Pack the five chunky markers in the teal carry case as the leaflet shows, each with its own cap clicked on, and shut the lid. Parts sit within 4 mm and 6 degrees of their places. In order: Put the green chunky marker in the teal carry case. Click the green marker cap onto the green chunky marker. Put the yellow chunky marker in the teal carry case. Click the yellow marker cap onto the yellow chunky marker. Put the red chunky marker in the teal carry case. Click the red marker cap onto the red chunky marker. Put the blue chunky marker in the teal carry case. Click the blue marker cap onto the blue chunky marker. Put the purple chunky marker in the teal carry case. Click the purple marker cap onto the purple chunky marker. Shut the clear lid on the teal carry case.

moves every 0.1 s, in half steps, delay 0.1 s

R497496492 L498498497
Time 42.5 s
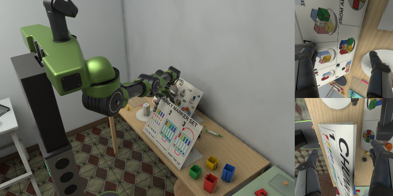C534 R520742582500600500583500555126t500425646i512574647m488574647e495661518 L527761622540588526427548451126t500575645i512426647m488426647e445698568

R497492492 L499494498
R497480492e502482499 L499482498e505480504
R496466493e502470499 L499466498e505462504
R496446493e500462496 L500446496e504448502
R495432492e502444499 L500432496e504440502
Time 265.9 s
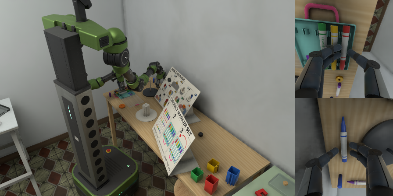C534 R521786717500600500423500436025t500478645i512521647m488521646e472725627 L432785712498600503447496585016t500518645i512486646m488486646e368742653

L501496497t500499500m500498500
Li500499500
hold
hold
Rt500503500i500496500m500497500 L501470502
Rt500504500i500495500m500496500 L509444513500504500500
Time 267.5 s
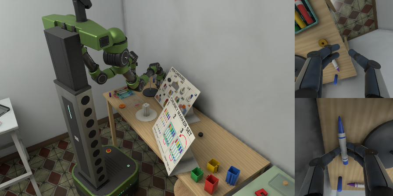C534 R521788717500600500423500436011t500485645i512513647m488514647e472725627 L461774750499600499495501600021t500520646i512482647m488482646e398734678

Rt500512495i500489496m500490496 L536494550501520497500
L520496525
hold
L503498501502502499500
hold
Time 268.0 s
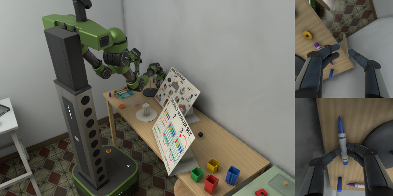C534 R521788717500600500423500436010t500486645i512513646m488514646e472725627 L469773761500600499509501600021t500520646i512482647m488482646e404729686

hold
R491468504501500504500 Lt500503500i500496500m500496501
R478434510501498512500
R456392520502496525500
R431370527505494540500 Lm500499500
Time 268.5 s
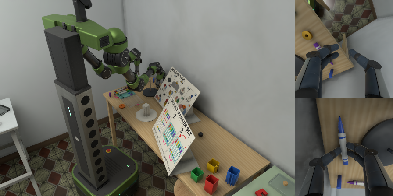C534 R520785718498600500423499436010t500486645i512513647m488514646e472725627 L469773761500600499509501600025t500522646i512479647m488479647e404729686

R414364534514500553500
R411376536523510562500
R431412537530530562500 L499498498
R460448537534550557500
R488480532534568550500
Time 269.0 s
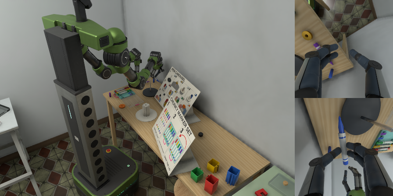C534 R505762724467594511425481437010t500486645i512513647m488514646e474722630 L469773761500600499509501600027t500523646i512478647m488479647e404729686

R506498527533578545500
R517502518531582542500
R516496509525584541500
R495472489511582541500
R467448469497580546500
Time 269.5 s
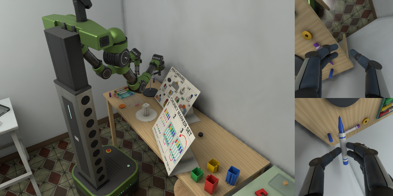C534 R505759731456575549410465473010t500486645i512513647m488514646e473727623 L469773761500600499509501600027t500523646i512478647m488479647e404729686

R423428451483572550500
R392426440475566556500
R376446449477564562500
R380476463482564563500 L505498497
R397514473489566566500 L538494484
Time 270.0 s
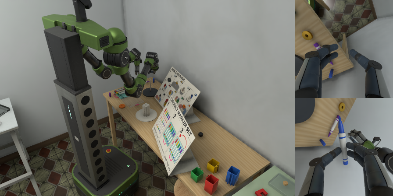C534 R492748723462566565425437520010t500486645i512513647m488514646e467732617 L469773761500600499509501600027t500523646i512478647m488479647e404729686

R415542475495568564500 L578490469
R436566463499568566500 L623486450
R454580447501568565500 L653482440500498500500
R470582431501562562500 L659482435
R480574424501554555500 L647484439
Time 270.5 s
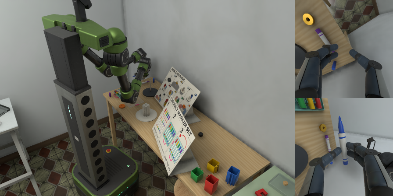C534 R476755718469553579474415546010t500486645i512513647m488514646e459738605 L484771756500600499509501600027t500523646i512478647m488479647e414723687

R486560430500542546500 L613500452
R490546442500532536500 L574514467502502499500
R493528461500520522500 L541518482
R495514479501510512500
hold
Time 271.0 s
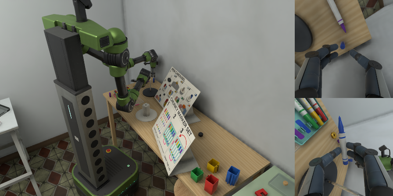C534 R473767706479545587514413548010t500486645i512513647m488514646e453741587 L506772747499600500509500600027t500523646i512478647m488478647e429712687

L499502498
hold
hold
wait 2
R497500499 L496498501
hold
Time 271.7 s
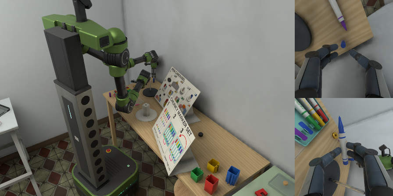C534 R473767705479544587517414547010t500486645i512513647m488514646e453741586 L507773747500600500509500600027t500523646i512478647m488478647e429711687

hold
hold
hold
L494514499
L492532498500498500500
L491546497
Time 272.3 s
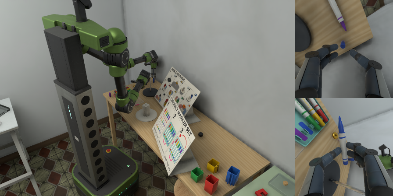C534 R473767705479544587517414547010t500486645i512513647m488514646e453741586 L506774747500600500509500600027t500523646i512478647m488478647e429711687

L493548497
L496540498
L497528499
L497516499
hold
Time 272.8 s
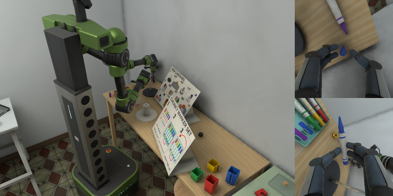C534 R473767705479544587517414547010t500486645i512513647m488514646e453741586 L505782747500600500508500600027t500523646i512478647m488479647e429711687

hold
hold
Lt500495500i500505500m500505500
Lt500494500i500506500m500506500
Lt500494500i500506500m500506500
Lt500494500i500506500m500506500
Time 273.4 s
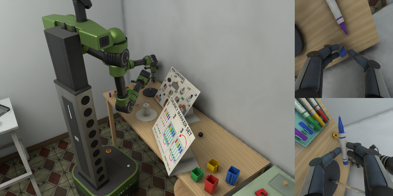C534 R473767705479544587517414547010t500486645i512513647m488514646e453741586 L505783747500600500508500600018t500518646i512482647m488483647e430711688

Lt500494500i500506500m500506500
Lt500494500i500506500m500506500
Lt500499500i500506500m500501500
Li500506499m500501499
Lt500500499i500506499
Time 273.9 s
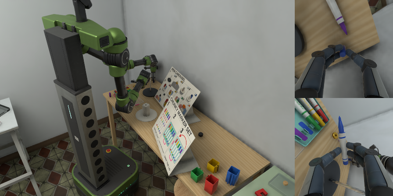C534 R473767705479544587517414547010t500486645i512513647m488514646e453741586 L505783747500600500508500600008t500513646i512490647m488487648e430711688

Rt500511496i500488495 Lt500494498i500502499m500505498
Lt500489496i500504498m500508498
Lt500487495i500505497m500509497
Lt500489496i500506497
Lt500491496m500511496
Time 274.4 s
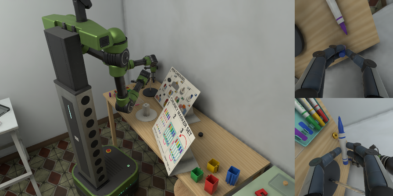C534 R473767705479544587517414547010t500486645i512513646m488514646e453741586 L505783747500600500508500600004t500510645i512492646m488487647e430711688

hold
hold
R497500502498512508500 L496472498
R496502505500526517500 L491446497496498498500
R497504509499542527500 L463428491483488490500
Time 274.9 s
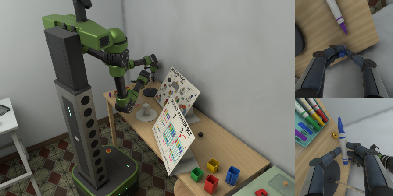C534 R473767705481544588519414547010t500486645i512513646m488514646e453741586 L505781747500600500508500600003t500510645i512493646m488487647e429711687

R495506511499552534500 L428426483469480483500t500491496m500512495
R495508513498558540500 L393428478455474470500t500490496i500506498m500513495
R493508514498562543500 L370428472445474462500t500488495i500507497m500514494
R494508516498562543500 L355426468442480454500
R496508515498560543500 L350424464444490449500
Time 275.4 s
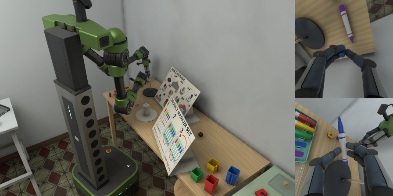C534 R473769708502543590554424535010t500486645i512513646m488514646e451742583 L490767743518596478496523597003t500510645i512493646m488487647e415722687

R496506512500554539500 L348424461449500443500
R495504511499548534500 L350424461455508441500
R488494515500536524500 L362430463466514443500
R482486517500522517500 L381438467475518449500
R484484516501512509500 L414460469485518460500
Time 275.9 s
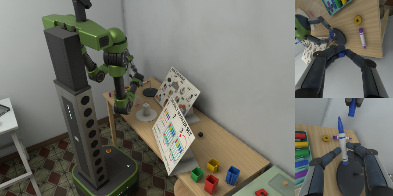C534 R472770711522547586578439513010t500486645i512513646m488514646e450742582 L463753736548573451511550586002t500510645i512494646m488487647e390735683

L448480473491514472500
L475494478
L491498487497504492500
Li500505498m500515494
hold
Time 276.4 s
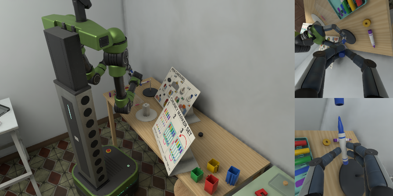C534 R471768713523547585581442510010t500486645i512513646m488514646e451742584 L454749732555562444525552582002t500510645i512494646m488487647e381738678

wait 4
R501498497 L501500497
hold
hold
R487486506501504504500t500518492i500484493m500484494
R476476514500508510500t500526486i500478489m500478490
R469466521i500477489
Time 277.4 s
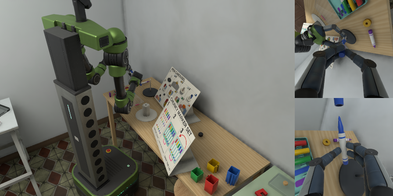C534 R470768713524547585581442510010t500486645i512513646m488513646e451742584 L454749732555561444526552582002t500510645i512494646m488487647e381738678

R470464523t500526486 Lm500516493
R472466524
R477470520501500502500m500479489 L501498497
R481476515
R486482512
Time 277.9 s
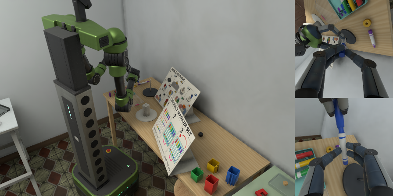C534 R465762717524548584583445507009t500486644i512512646m488513646e451741588 L454749732555561444526552582002t500510645i512494646m488487647e381738678

R491486508
R493488504
R495492503
hold
hold
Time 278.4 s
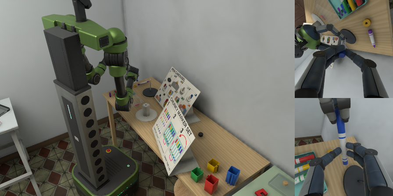C534 R463760719524549584584446507009t500486644i512512646m488512646e451741590 L454749732555562444526552582002t500510645i512494645m488488647e381738678

hold
Rt500522489i500480491m500482492 L501500494t500494498i500502500m500508497
R499496498t500519491i500482492m500484493 L498498497t500500501i500501500m500501500
Rt500518492i500484493m500486494 L482484505501500502500t500502500i500499500m500499500
R499498496t500516493i500485493m500487494 L464474508506500505500t500502500i500497500m500497500
R501510487497506507500t500515494i500486494m500487495 L438490477518496519500t500503499i500496500m500496500
R503522476493516514500m500487495 L418514437530494533500t500507499i500490500m500493499
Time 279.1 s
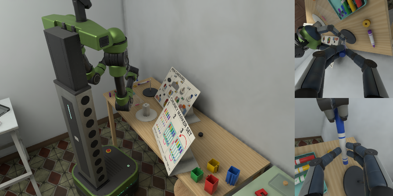C534 R463759719524548584584446507009t500486645i512512646m488513646e451741590 L452747733555562444525551582007t500513646i512492646m488485648e381738678

R494526470487530531500t500514494i500487495m500488495 L406540397538492545500t500513499i500485500m500489499
R484524465480542545500i500488495 L402552378543492548500t500511500m500492499
R474522465475550553500 L401558372545492552500i500491501
R470522467472554558500m500489495 L399560373545492552500m500499500
R469520468473556560500 L399560375545492552500
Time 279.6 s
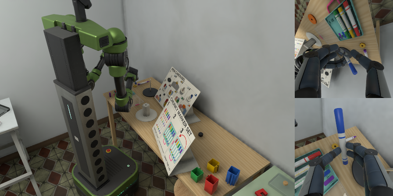C534 R462764715528558576592460497009t500486645i512512646m488513646e451741588 L437753719540583461511537592031t500525645i512478646m488475646e371742657

R469520468471558561500m500489496 L401558379544492550500
R469520468473558560500 L408552389539492546500
R469522468471558561500 L420546404534494540500
R469522468473556560500 L441546434526496528500
R471522469473556560500 L462546458518498519500
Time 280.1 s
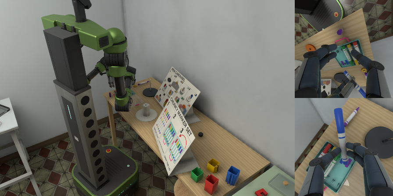C534 R456769707523584550592497461009t500486645i512512646m488513646e450741589 L416766694508599492496509600034t500526645i512475647m488475646e343737637

R471522469473556560500 L481536479
R473522467473556560500
R474522469475552556500 L497508495
R475520471478546549500
R475524474483536538500
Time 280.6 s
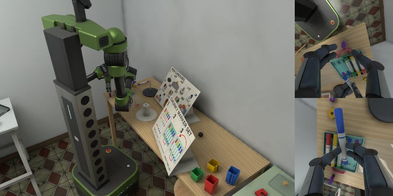C534 R450774701501596528567520429009t500486645i512512646m488513646e451741589 L411772689500600500495500600034t500526645i512475647m488475646e334734639

R474526476486526526500
R480520482
hold
R494504495499502503500
hold
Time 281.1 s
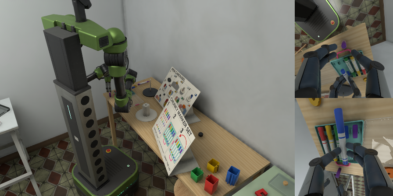C534 R446778697488597521550524417009t500486645i512512646m488513646e450742586 L411772689500600500495500600034t500526645i512475647m488475646e334734639

R499500498
hold
R498500497
R489502491500502500500
R476508482500504500500
R471514479
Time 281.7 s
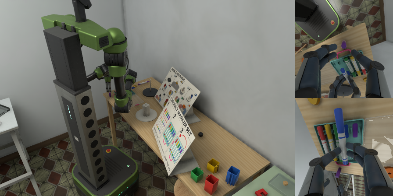C534 R445779696487597520549524416009t500486645i512512646m488513646e450742586 L411772689500600499495501600034t500526645i512475647m488475646e334734639

R471522479500504500500
R480528485
R489530491
R497526495
R498518497
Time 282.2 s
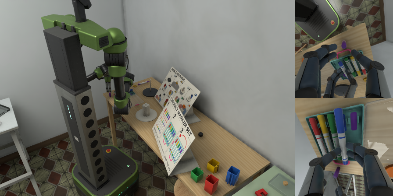C534 R440783693488597520547524415009t500486645i512512646m488513646e449742581 L411772689500600500495500600034t500526645i512475647m488475646e334734639

R499510498
hold
hold
hold
Rt500510496i500491497m500492497
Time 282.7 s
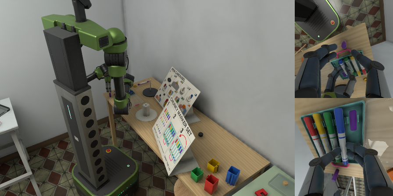C534 R440785693488597520547524415009t500486645i512512646m488513646e449742581 L411772689500600499495501600034t500526645i512475647m488475646e334734639

R499496498t500503499i500497499m500497499
Rt500499500i500501500m500501500
Rt500498500i500502500m500502500
R499496498t500497500i500503500m500503500
R501490497m500503500
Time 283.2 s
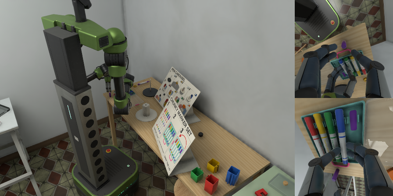C534 R440785693488597521547524415013t500484645i512514646m488514646e449742581 L411772689500600499495501600034t500526645i512475647m488475646e334734639

R502470499i500502500
R507450507i500503500m500502500
R533446538496500498500t500499500
R563452575491502494500
R590466608487502492500
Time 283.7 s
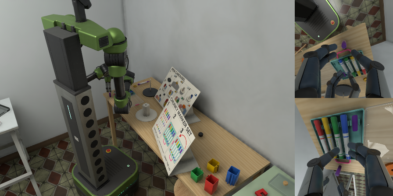C534 R442778696488597520547523415019t500481645i512518646m488518646e450742583 L411772689500600500495500600034t500526645i512475647m488475646e334734639

R603476626484502491500m500501500
R609482632483502490500
R611482632483502490500
R610482631485502488500
R607482626486502490500
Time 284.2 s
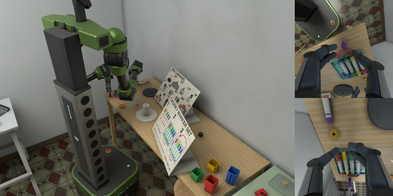C534 R462775720494599509547511412020t500481645i512518646m488518646e456735613 L411772690500600500495500600034t500526645i512475647m488475646e334734639

R596484613489502491500
R583488598490502492500
R560504571493502493500
R536518543
R518520519
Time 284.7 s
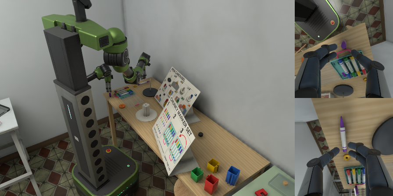C534 R479774740499600501547501411020t500481645i512518646m488518646e465717639 L411773690500600499495500600034t500526645i512475647m488475646e334734639

hold
R503504501
hold
hold
hold
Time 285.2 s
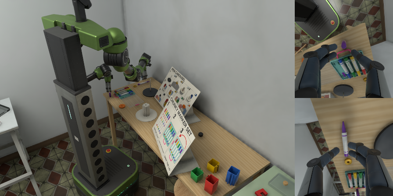C534 R481776742500600501546500411020t500481645i512518646m488518646e467714643 L411772689500600499495501600034t500526645i512475647m488475646e334734639

R501520494t500495500i500505500m500504500 L499518498
R503540491498498501500t500493500i500507500m500507500 L499534498502500499500
R503556491 L497548499
R503558493 L499550498
R502550496 L499542498
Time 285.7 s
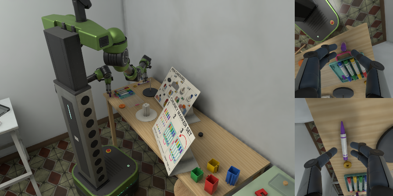C534 R481781741500600500547500412032t500475645i512524646m488524646e467714643 L411776690500600500495500600034t500526645i512475647m488475646e333734638

R501536497 L499530498
R501520497 L498518497
hold
hold
L501500497
